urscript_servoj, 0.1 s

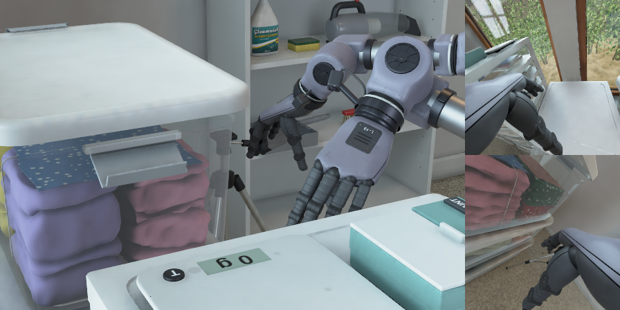R joints 34 -17 49 157 48 -165, 639 16 785, 0 0 -100, 100 0 0, 96, tips 15 -12 123, 26 105 124, 5 106 125, -16 106 122, -40 102 103. L joints -15 -6 121 -50 -95 94, 316 376 895, 26 14 -96, 20 -98 -9, 96, tips 15 12 123, 26 -105 124, 5 -106 125, -16 -106 122, -40 -102 103. Torso joints 563. Base. Camera -175 1151 1333, 59 -72 -36, -78 -63 -1
servoj([0.5941, -0.2914, 0.8543, 2.7449, 0.8404, -2.8840]) # right
rq_move(0) # right
set_thumb([0.015, -0.012, 0.123]) # right
set_index([0.026, 0.105, 0.124]) # right
set_middle([0.005, 0.106, 0.125]) # right
set_ring([-0.016, 0.106, 0.122]) # right
set_little([-0.040, 0.102, 0.103]) # right
servoj([-0.2544, -0.1068, 2.1188, -0.8749, -1.6530, 1.6450]) # left
rq_move(0) # left
set_thumb([0.015, 0.012, 0.123]) # left
set_index([0.026, -0.105, 0.124]) # left
set_middle([0.005, -0.106, 0.125]) # left
set_ring([-0.016, -0.106, 0.122]) # left
set_little([-0.040, -0.102, 0.103]) # left
set_torso([0.563])
set_base([0.000, 0.000, 0.0000])

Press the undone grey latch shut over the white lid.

servoj([0.5872, -0.2950, 0.8870, 2.7495, 0.8647, -2.8966]) # right
servoj([-0.2456, -0.1081, 2.1339, -0.8778, -1.6684, 1.6266]) # left
set_torso([0.549])
